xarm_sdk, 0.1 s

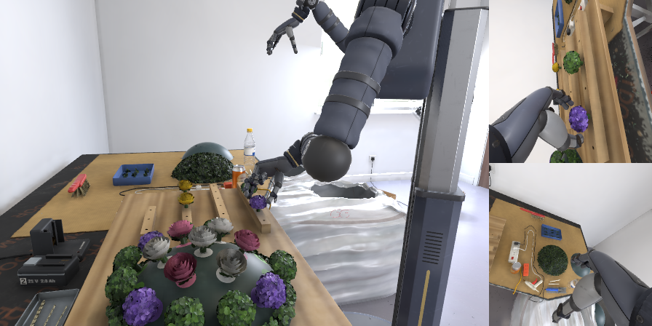R 456 -393 603, 0 0 -100, 100 0 0, 96, tips 15 -12 123, 21 106 124, 4 106 125, -13 107 122, -28 104 102. L 360 155 145, 20 64 -74, -96 29 0, 60, tips 15 -9 124, 23 -85 126, 7 -84 126, -10 -40 66, -21 -39 60. Base. Camera 71 1004 471, 36 -90 -24, -93 -37 1
right.set_servo_cartesian([455.6, -393.5, 603.5, -180.0, 0.0, 90.1])
right.set_gripper_position(850)
right.move_thumb(14.9, -12.0, 123.1)
right.move_index(21.1, 105.6, 124.2)
right.move_middle(3.9, 106.3, 125.3)
right.move_ring(-12.5, 106.7, 121.6)
right.move_little(-28.1, 104.4, 102.2)
left.set_servo_cartesian([360.3, 154.8, 144.6, -179.9, 42.3, -106.7])
left.set_gripper_position(530)
left.move_thumb(14.7, -9.4, 124.3)
left.move_index(23.4, -84.5, 125.5)
left.move_middle(6.6, -84.0, 125.6)
left.move_ring(-10.0, -39.9, 65.9)
left.move_little(-21.0, -38.7, 60.0)
base.move(0.0, 0.0, 0.0)

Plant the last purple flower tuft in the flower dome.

right.set_servo_cartesian([455.7, -393.4, 603.5, -180.0, 0.0, 90.1])
left.set_servo_cartesian([360.4, 154.7, 134.5, -179.8, 42.2, -106.7])
left.set_gripper_position(454)
left.move_thumb(14.7, -14.3, 124.3)
left.move_index(23.4, -80.5, 125.5)
left.move_middle(6.6, -79.0, 125.6)
left.move_ring(-10.0, -40.0, 65.9)
left.move_little(-20.7, -38.6, 60.0)
